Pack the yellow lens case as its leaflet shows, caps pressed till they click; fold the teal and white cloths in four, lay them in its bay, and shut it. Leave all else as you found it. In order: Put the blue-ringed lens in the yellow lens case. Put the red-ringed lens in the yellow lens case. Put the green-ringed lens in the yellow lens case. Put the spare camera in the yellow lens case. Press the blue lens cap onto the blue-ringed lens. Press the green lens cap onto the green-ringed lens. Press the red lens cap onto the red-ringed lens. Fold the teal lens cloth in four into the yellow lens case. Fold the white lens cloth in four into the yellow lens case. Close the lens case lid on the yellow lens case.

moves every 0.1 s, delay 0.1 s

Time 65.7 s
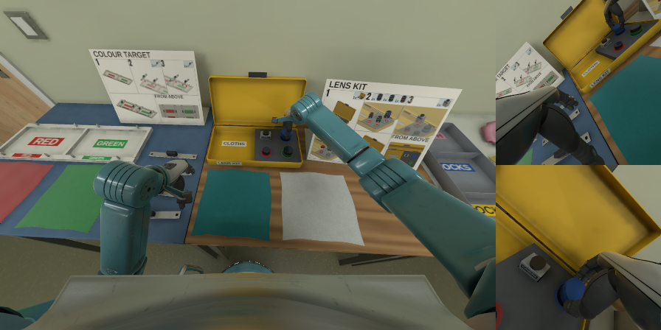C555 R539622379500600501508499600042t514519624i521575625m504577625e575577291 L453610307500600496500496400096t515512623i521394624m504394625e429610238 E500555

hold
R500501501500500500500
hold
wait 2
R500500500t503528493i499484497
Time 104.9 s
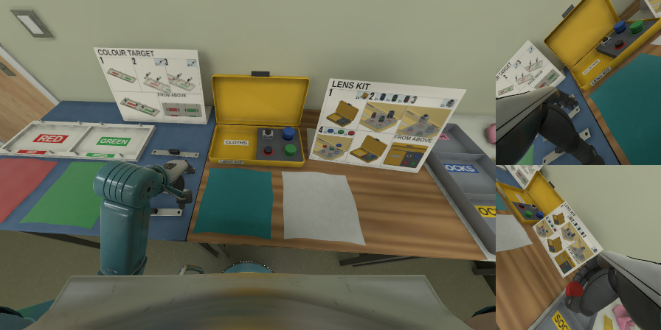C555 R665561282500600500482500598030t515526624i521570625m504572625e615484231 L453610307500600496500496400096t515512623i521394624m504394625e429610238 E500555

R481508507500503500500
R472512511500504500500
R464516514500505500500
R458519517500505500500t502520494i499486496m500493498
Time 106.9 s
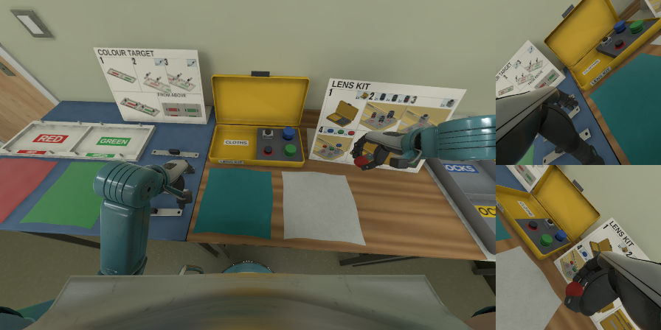C555 R579599325501600499486501599029t516526624i521569625m504572625e619501262 L453610307500600496500496400096t515512623i521394624m504394625e429610238 E500555

R455513527
R453512527501498501500
R453511527e472515540
R453510526e474521536
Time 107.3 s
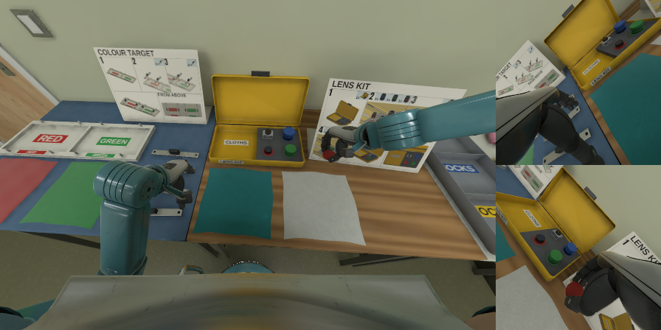C555 R559604336500600499484501599029t516526624i521569625m504572625e607506281 L453609307500600496500496400096t515512623i521394624m504394625e429610238 E500555

R453510526501499500500e476525532
R452509526e470524531
R455509524e477531525 Le500501500
R470505516e489526514
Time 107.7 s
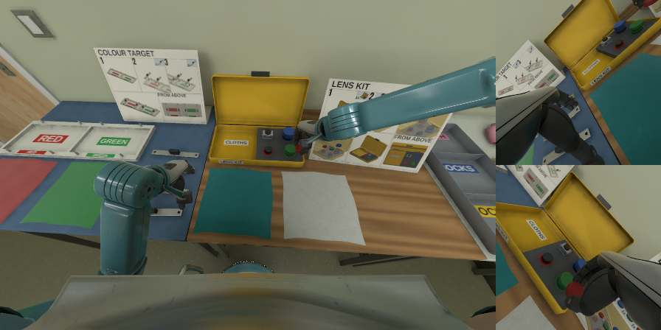C555 R540608347501600500483500599029t516526624i521569625m504572625e596517294 L453610307500600496500496400096t515512623i521394624m504394625e429610238 E500555

Re499514504
R499500501t501522493i500485496m501493498
Rt500517495i500489497m501495499
hold
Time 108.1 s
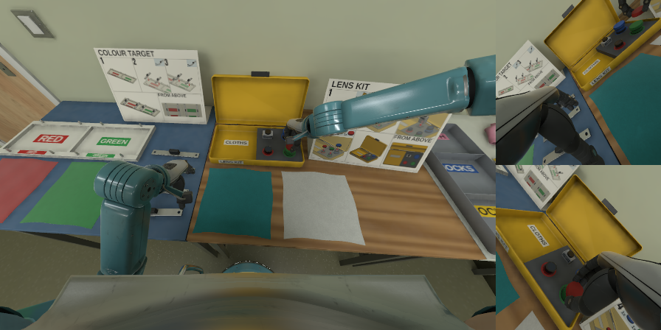C555 R537609348500600500483500599030t515526624i521569625m504572625e596521295 L453610307500600496500496400096t515512623i521394624m504394625e429610238 E500555

hold
Rm500494498
R502499498
R506498495
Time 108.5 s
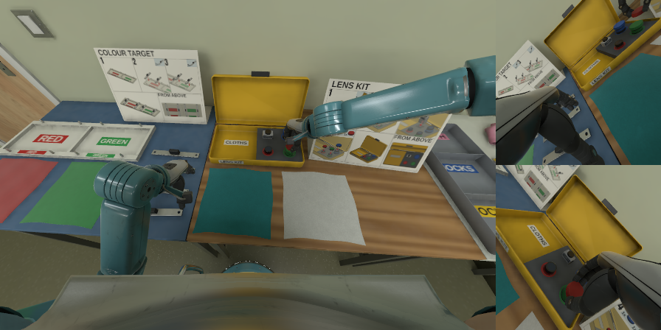C555 R537609348500600500483500598030t514526624i521569625m504572625e596521295 L453610307500600496500496400096t515512623i521394624m504394625e429610238 E500555

R513497490500499500500
R521495484
R529491477500498500500
R536489471499498500500
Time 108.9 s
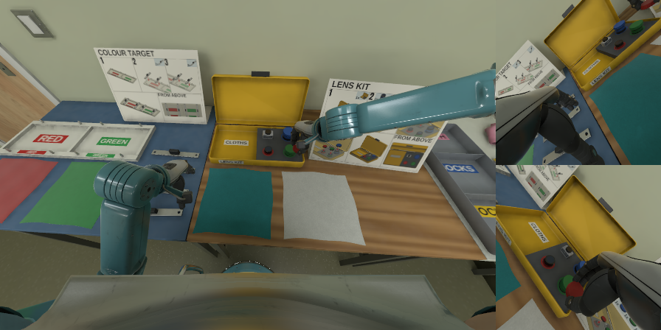C555 R546607341500600500481500598030t514526624i521569625m504572625e605519288 L453610307500600496500496400096t515512623i521394624m504394625e429610237 E500555

R540489468499497500500t503518495i499488497m500493498e536487461
R541489467t503521494i499486496m500492498e535488456
R541488467500498500500t503524492i499484495m500491497e537495448
R541488467500497500500t502525492i499483495e536504441
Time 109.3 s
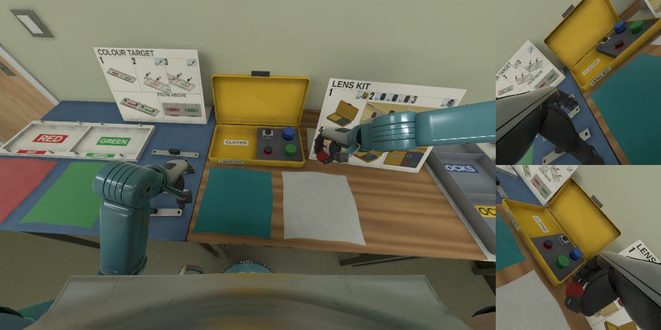C555 R563601328500600501478499598030t515526624i521569625m504572625e621516269 L453610307500600496500496400096t515512623i521394624m504394625e429610238 E500555

R539490469e533516438
R533491474499498499500e528528439
R525493480e519536449
R516497486499499500500e511539464
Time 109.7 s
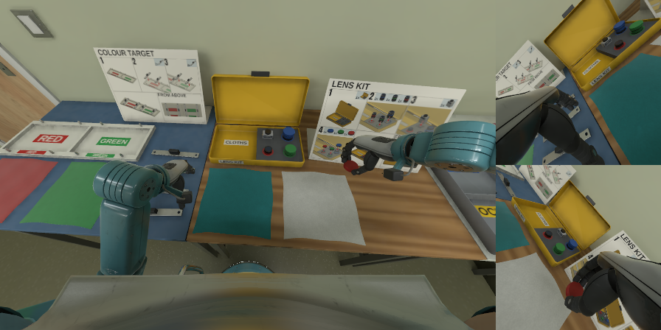C555 R577597316500600501475499597029t515526624i520569625m504572625e633527244 L453609307500600496500496400096t515512623i521394624m504394625e429610238 E500555

R508499493499499500500e505528481
R503500497t502522493i500485496m501493498e501511493
Rt501517495i500489497m501495499
hold
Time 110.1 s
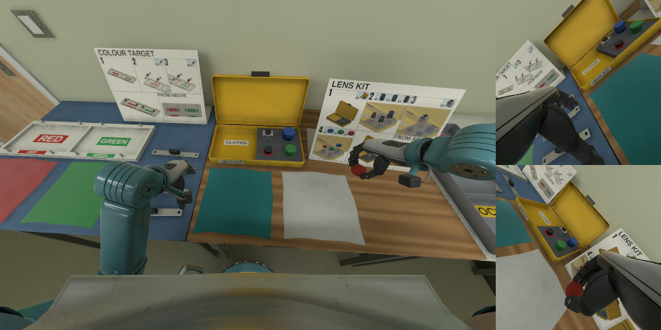C555 R579597315500600500474500597030t515526624i521569625m504572625e634535238 L453610307500600496500496400096t515512623i521394624m504394625e429610237 E500555

hold
R501500500
R504501501500501500500
R508503502500504500500
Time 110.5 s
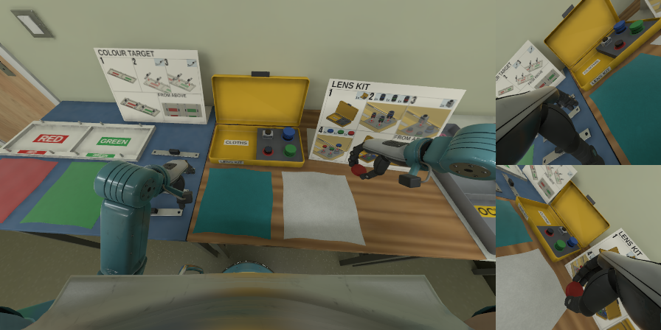C555 R579597315500600500474500597030t515526624i521569625m504572625e634536238 L453610307500600496500496400096t515512623i521394624m504394625e429610238 E500555

R511506503500506500500e500511496
R511508504500507500500e499516495
R511510504500507500500e499525495 Le500500500
R509513505500508500500e496537494
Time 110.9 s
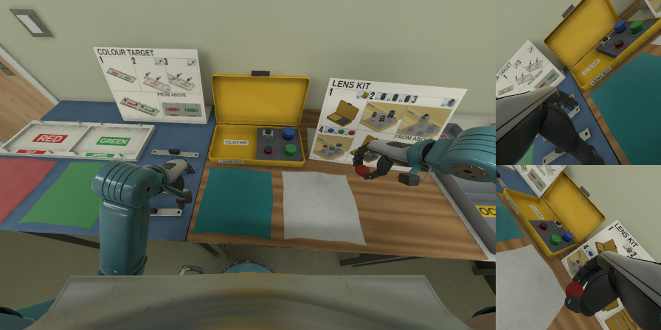C555 R584600316500600500484500599030t515526624i521569625m504572625e634542235 L453609307500600496500496400096t515512623i521394624m504394625e429610238 E500555

R505517506500508500500e491547498
R498522508500508500500e486553503
R487523512500507499500e481554511
R474522515500505499500e475554520
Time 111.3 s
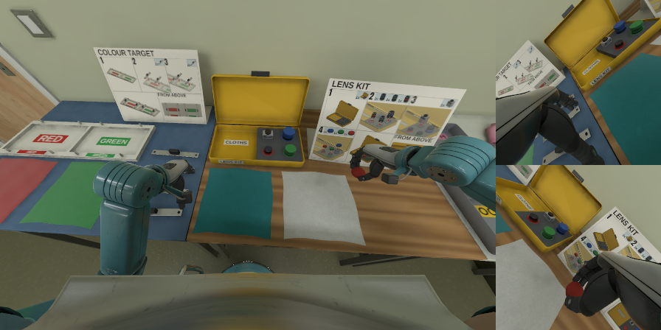C555 R583609320500600500495500600030t515526624i521569625m504572625e629564237 L453610307500600496500496400096t515512623i521394624m504394625e429610238 E500555

R462518519t502518495i499488497m500493498
R453513521500498500500t502517495m500494498
R447506521500496500500
R445499520501494500500e464523540
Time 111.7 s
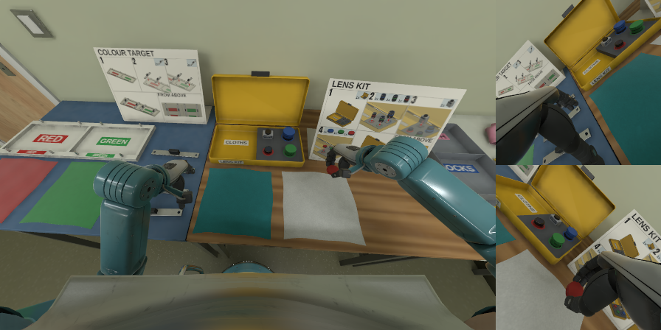C555 R564615328500600499494501600030t516526624i520569625m504572625e614583251 L453610307500600496500496400096t515512623i521394624m504394625e429610238 E500555

R446493517501493500500e467514539
R452490514500494500500t501520494i500487496m501493498e469508535
R460489511500495500500t501518495i500488497m501494498e473505528
R470490507500495500500t501517495e481502521
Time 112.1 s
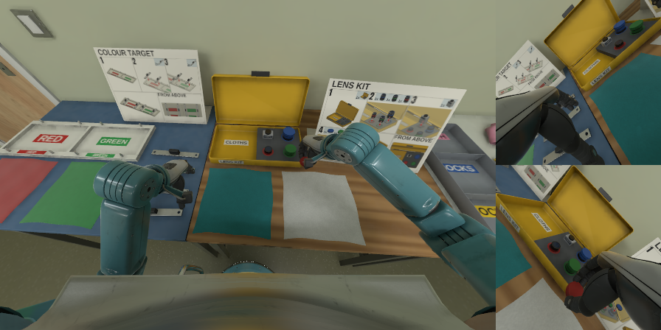C555 R544611334501600500486500599030t516526624i521569625m505572625e600587266 L453610307500600496500496400096t515512623i521394624m504394625e429610238 E500555

R482493504e489501512
R492497502501499501500
hold
hold
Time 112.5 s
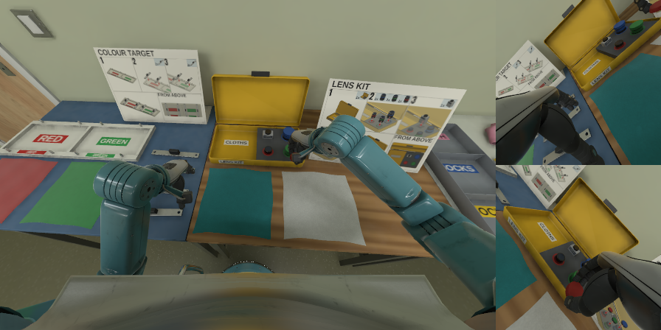C555 R539609336500600500483500599030t516526624i521569625m505572625e597587270 L453610307500600496500496400096t515512623i521394624m504394625e429610238 E500555

hold
R497500503
R493501507
R488502514499502500500
R482503521500503500500
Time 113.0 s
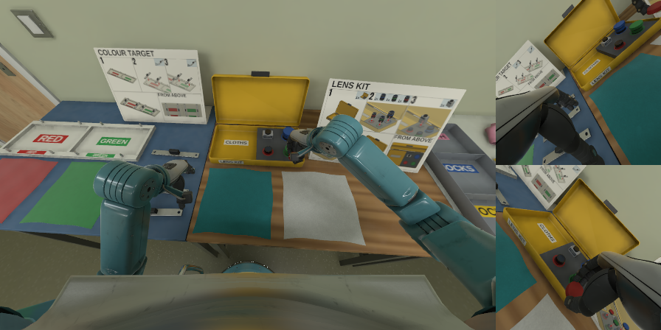C555 R537610338500600500483500599030t516526624i521569625m505572625e594587272 L453610307500600496500496400096t515512623i521394624m504394625e429610238 E500555

R475503529500503500500
R471504533500504500500t501519495
R469506534500504500500t501522494i500486496m500493498
R471509532501504500500t501524492i499484495m500492497
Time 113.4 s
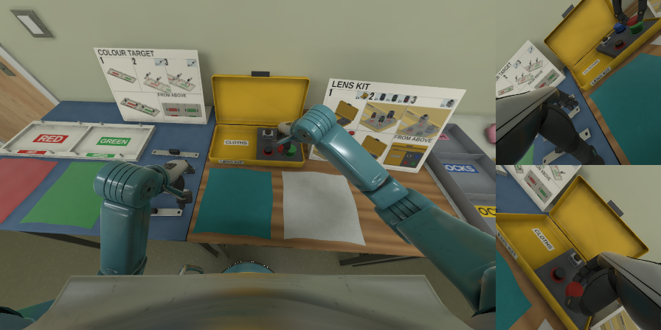C555 R526611350500600499489501599030t516526624i521569625m505572625e579586282 L453610307500600496500496400096t515512623i521394624m504394625e429610238 E500555

R481515521t502525492i499483495
R492520510501501500500
R499517503
R500510500t502519495i500488497m500494499
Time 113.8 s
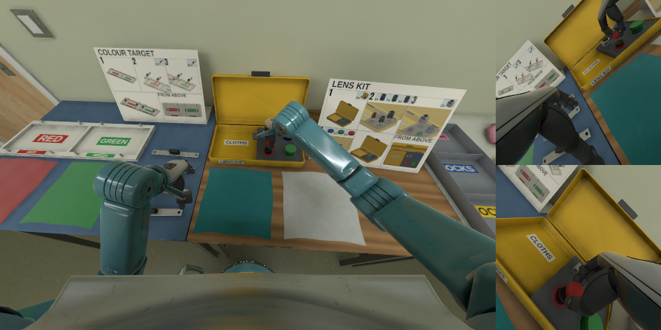C555 R519618358500600500492500600029t515526624i521569625m504572624e573587284 L453610307500600496500496400096t515512623i521394624m504394625e429610238 E500555

Rt501517495i500490497m500495499
R500502500
hold
hold
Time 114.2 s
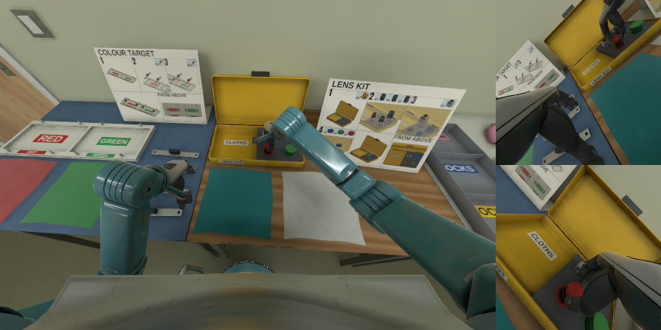C555 R519620358500600500492500600030t515526624i521569625m504572625e573587283 L453610307500600496500496400096t515512623i521394624m504394625e429610238 E500555

hold
R499501500
R498502499
R497503499
R498504500
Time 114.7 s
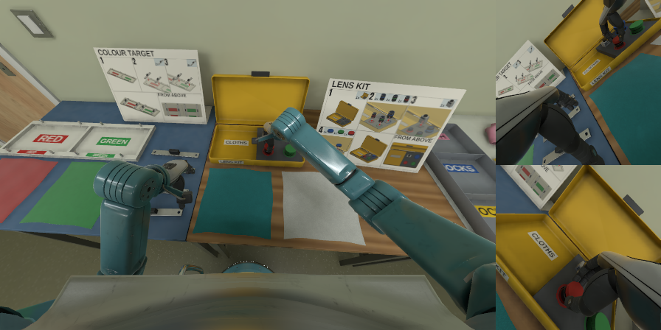C555 R518621358500600500491500600030t515526624i521569625m504572625e572588283 L453610307500600496500496400096t515512623i521394624m504394625e429610238 E500555

R500505500
R500506500
R500506500
R500506500
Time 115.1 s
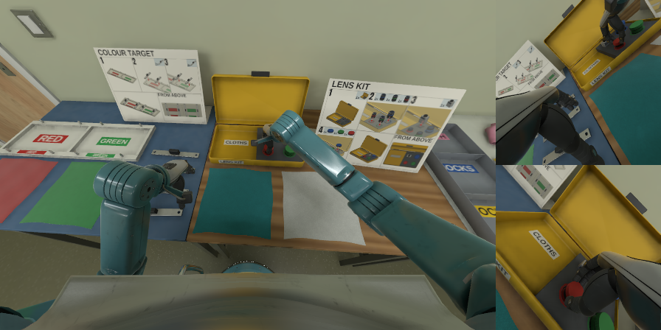C555 R518623358500600500491500600030t515526624i521569625m504572625e572588283 L453610307500600496500496400096t515512623i521394624m504394625e429610238 E500555

R500505500
R500505500
R500507500t502520494i499487497m500493498
R501508500t503523493i499485496m500492498
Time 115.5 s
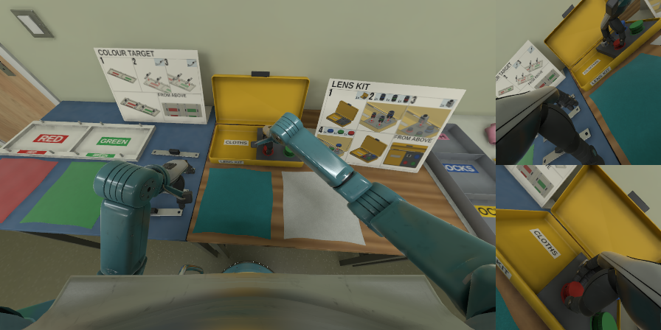C555 R518624358500600501491499600030t515526624i521569625m504572625e572589282 L453610307500600496500496400096t515512623i521394624m504394625e429610238 E500555

R501508500t503526492i499484496m501491498
R501508500m501492498
hold
Rt503526491
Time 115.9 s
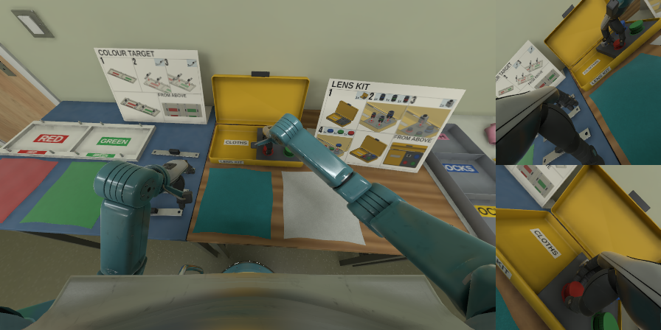C555 R518625358500600501491499600029t515526624i521568625m504571625e572589282 L453610307500600496500496400096t515512623i521394624m504394625e429610238 E500555

hold
L501500502
L504497505502503500500
L511493510504507500500e493498511
L518489516507511500500e487496519
L526485520509516500500e483493526
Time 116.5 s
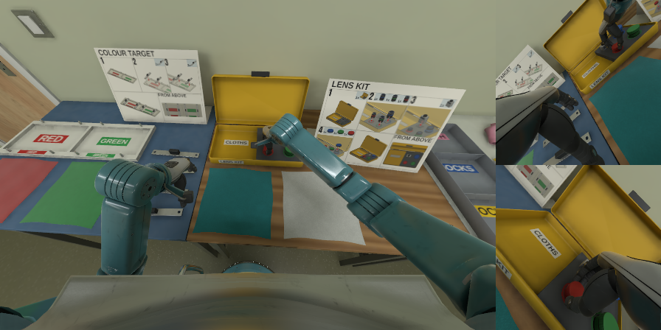C555 R518625358500600501491499600029t515526624i521568625m504571625e572589283 L456608310500600500493500400096t515512623i521394624m504394625e426609243 E500555

L532482521510520500500e480489531
L536482520511523501500e476484535
L538484517510525502500e473479538
L536487512508526502500e470473540
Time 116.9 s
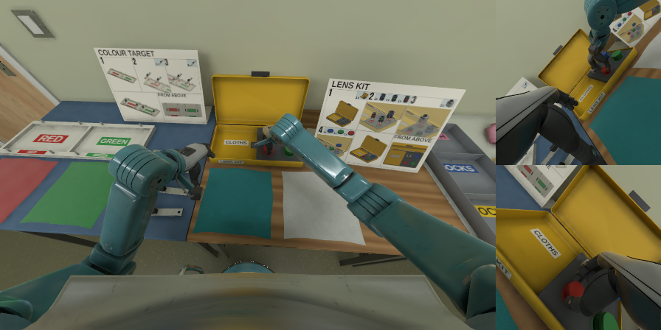C555 R518624358500600501491499600029t515526624i521568625m504571625e572589283 L470600318500599515464514408096t515512623i521394624m504394625e417602257 E500555

L531492508505525502500e467467539
L523499505502523503500e466462536
L514504503500520504500e466457531
L503508503497516504500e466454526
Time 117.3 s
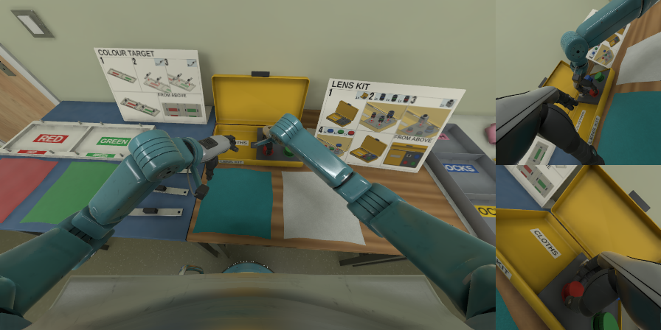C555 R518624358500600501491499600029t515526624i521568625m504571625e572589282 L481598321501598521434517427096t515512623i521394624m504394625e403587273 E500555

L492510504494512504500e467452520
L483509506492507503500e469453513
L478507507491502501500e472455507
L475505508491499500500e475460502
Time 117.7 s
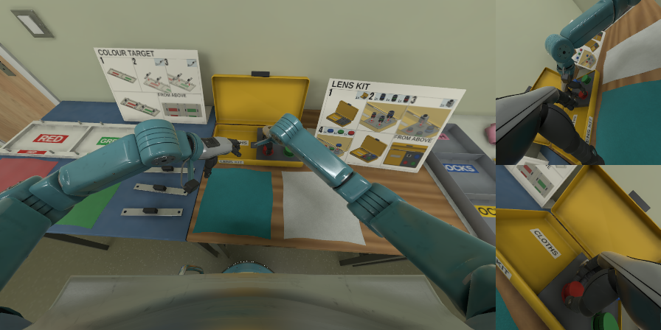C555 R518624358500600501491499600029t515526624i521568625m504571625e572589282 L477601323498599513423507436096t515512623i521394624m504394625e391567279 E500555

L474503509492496499500e479465498
L476501509494495499500e482471496
L480499508495495498500e486477495
L485499506496496498500e490484495
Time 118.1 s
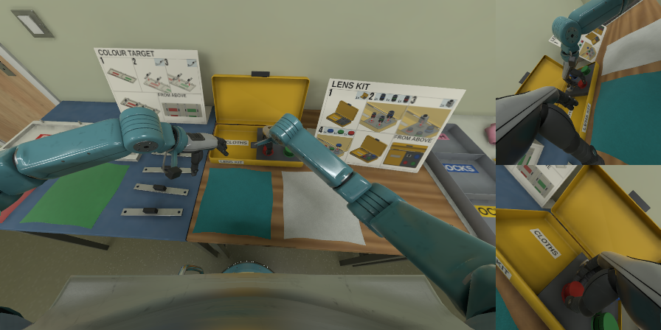C555 R518624358500600501491499600029t515526624i521568625m504571625e572589283 L467602326498600503427501432096t515512623i521394624m504394625e383555278 E500555

L490499505498497499500e494490497
hold
L499500501
hold
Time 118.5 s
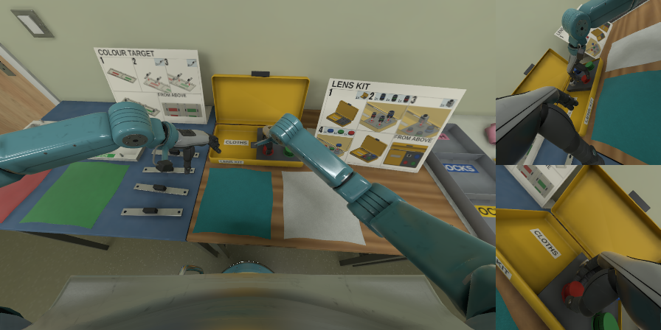C555 R518624358500600501491499600029t515526624i521568625m504571625e572589282 L464602327500600500429500429096t515512623i521394624m504394625e381552277 E500555

Rt504525492i499484495
hold
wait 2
L501501501
hold
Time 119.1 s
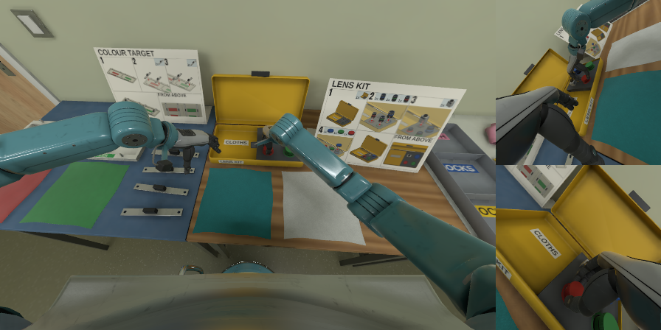C555 R518624358500600501491499600029t517526624i521568625m504571625e572589282 L464602327500600500429500429096t515512623i521394624m504394625e381552277 E500555

L500501501
hold
hold
R500500500500500500500
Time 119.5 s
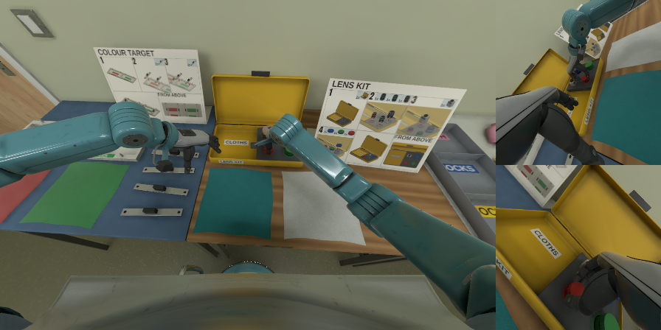C555 R518625358500600501491499600027t518527624i521567624m504571624e572589282 L464602327500600500429500429096t515512623i521394624m504394625e381552277 E500555

Rt500524492
hold
hold
hold
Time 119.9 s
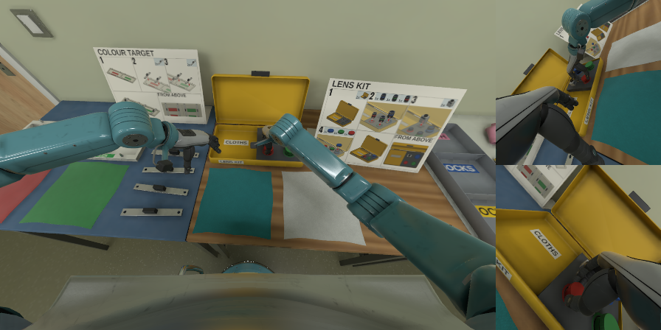C555 R518624358500600501491499600027t517527624i521567624m504571625e572589282 L464602327500600500429500429096t515512623i521394624m504394625e381552277 E500555

Rt500514496i500492498m500495499
Rt500501500i500499500m500499500
Rt500499500i500501500m500501500
Rt500499500i500502500m500502500
Rt500499500i500502500m500502500
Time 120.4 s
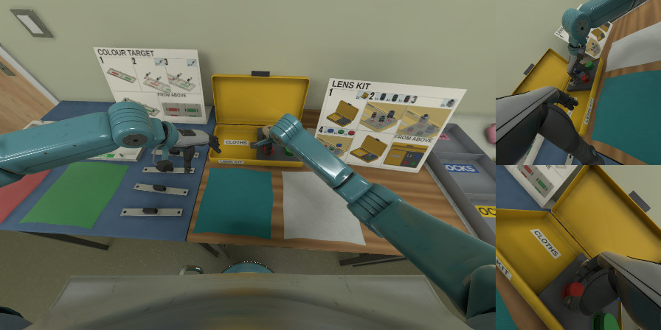C555 R518624358500600501491499600031t517524624i521568624m504573625e572589282 L464602327500600500429500429096t515512623i521394624m504394625e381552277 E500555

Rt500498500i500502500m500503500
Rt500491500i500507500m500506500
R500500501t499491500i500507501m500505500
Rt499494500i500506501m500502500
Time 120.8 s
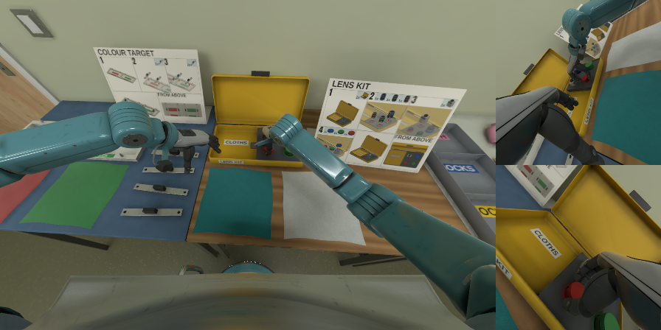C555 R518625358500600501491499600044t516517624i521575625m504578625e571589282 L464602327500600500429500429096t515512623i521394624m504394625e381552277 E500555

hold
R500499500i500502500 L502501500t500496501i500505501m500505500
R501496499499501500500t499500500 L506503498500498500500t500490501i500510501m500511500
R502488498 L512506495500496500500t500489501i500512501m500512500
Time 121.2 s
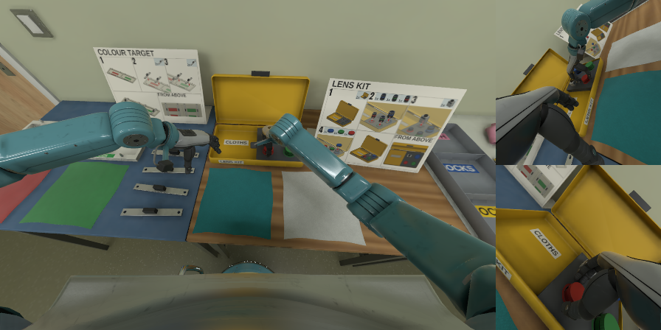C555 R518624358500600501491499600048t516515624i521578625m504578625e571589282 L464602327500600500430500429096t515509624i521398625m504397625e382552277 E500555

R502475498 L520510492500494500500t500487500i500512500m500512500
R507470490500499499500 L528514489499492499500t500488500i500511500m500512500
R516476475499497499500 L536518486499488499500t500488500i500511500m500512500
R525487462499495502500t500495500i500505500m500505500 L541521483499484498500t500488500i500511500m500512500
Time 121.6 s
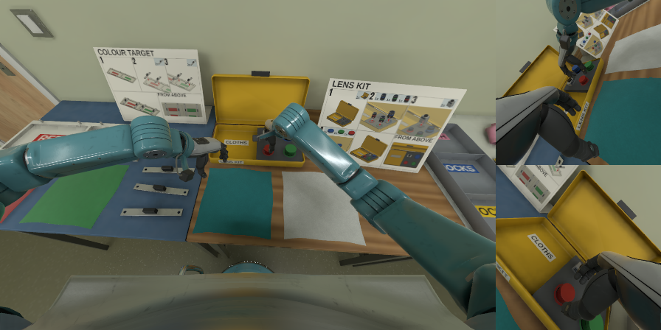C555 R521614353500600500490500600048t515515624i521578625m504578625e576588282 L476608322501600499440500420061t515492624i521416626m504415625e390560283 E500555

R531497455498494507500t500489500i500511500m500511500 L543522482499481496500t500489500i500511500m500512500
R533504453497494512500t500484500i500515500m500515500 L543522483498479494500t500499500i500501500m500501500
R533507453495493518500t500483500i500515500m500517500e557502447 L543522483497480494500t501487498i500508499m500504499e545533506
R534507453495493520500t500483499i500513500m500517500 L542522483498484495500t500498500i500503500m500503500e545528503
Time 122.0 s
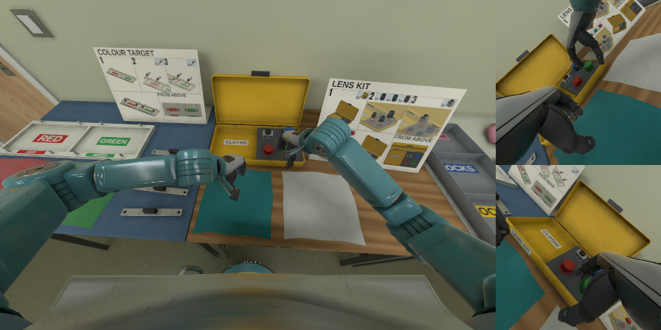C555 R534614333484599496481501598080t515499624i521594626m504594625e597591264 L495617314508600497465500406044t516482624i521424625m504423625e408575287 E500555

R534506453496494517500i500509499m500512500 L542521483499491497500t500497500i500503500e543525500
R529505455497496511500t500494499i500507499 L538519484500496498500t500490498i500508498m500504499e539520498
R524505461498498505500 L531516487t499500500i500500499m500501500
R519504470 L522511491i500498500
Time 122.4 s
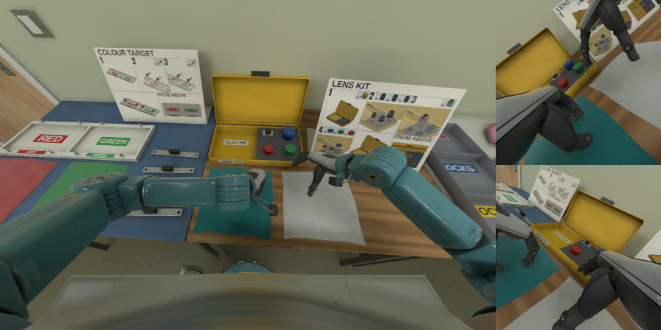C555 R546616315468594491475500597096t515488623i521604625m504606625e616584242 L511625308512599497473500404029t516474623i521432624m504428625e424584287 E500555

R512503481 L513507495500500500500
R506501490 L506504498
R503501496 L502502499t500501500
R502501498
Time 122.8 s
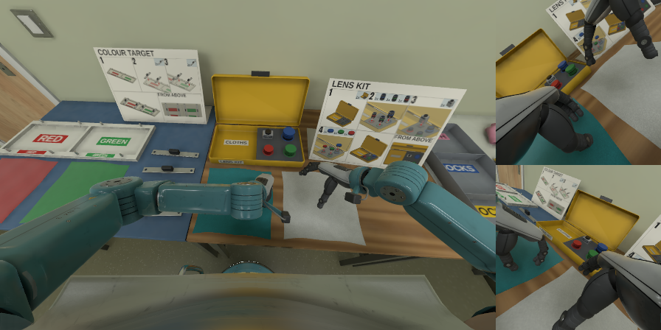C555 R549616309468594491475501597096t515488623i521606624m504606625e620579236 L514628307512599497474500404036t515479624i521427625m504427625e428585286 E500555

hold
hold
L500500500
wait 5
L500500499
hold
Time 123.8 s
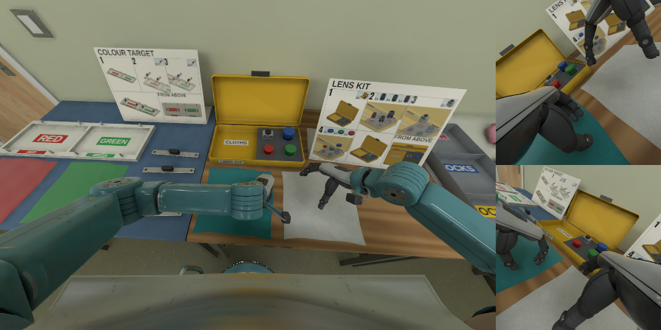C555 R550616309468594491475501597096t515488623i521606624m504606625e620579236 L514628306512599497473500404037t515479624i521427625m504427625e428585286 E500555

hold
hold
L500503500
L500507500
L500512500
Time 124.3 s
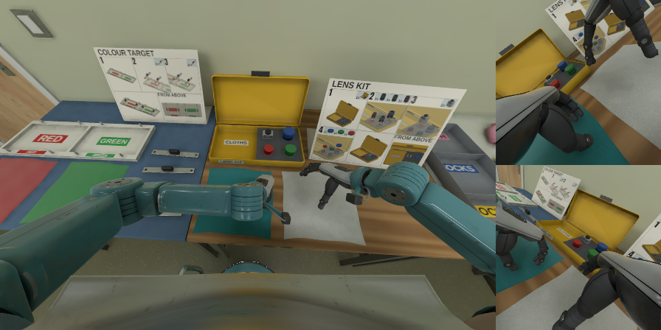C555 R550616309468594491475501597096t515488623i521606624m504606625e620579236 L514629306512599497473500404037t515479624i521427625m504427625e428586285 E500555

L500514501
L500512501
L500509500
L500505499
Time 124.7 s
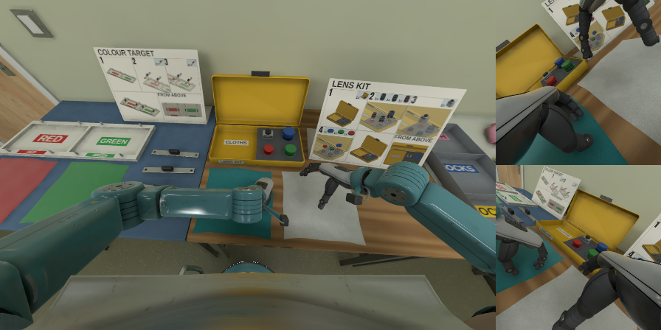C555 R550616309468594491475501597096t515488623i521606624m504606625e620579236 L515634307512599497473501404036t515479624i521427625m504428625e428588284 E500555

L500503499
hold
Lm500499501
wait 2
Lt501498500i500501500m500501501
Lt501496501i500504501m500504501
Lt500496500
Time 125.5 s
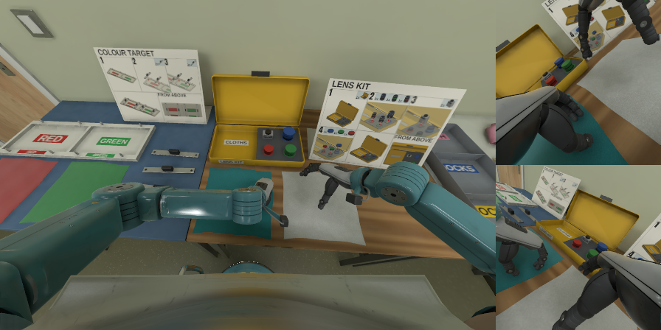C555 R550617309468594491475501597096t515488623i521606624m504606625e620579236 L515634307512599498473501404034t515478624i521429625m504429625e428588284 E500555

Lt500495500i500505500m500504500
Lt500495500i500507500m500505501
Li500506500m500504500
Lt500495500i500506500m500504500
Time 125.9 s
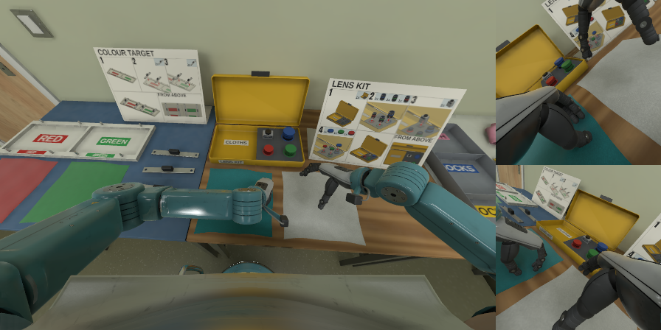C555 R550617309468594491475501597096t515488623i521606624m504606625e620579236 L515634307512599498473501404023t515473625i521436626m504434625e428588284 E500555

Lt500495500i500507500m500505501
Lt500495500i500507500
Lt500494499i500507499m500505500
Lt500494500i500507500m500505500
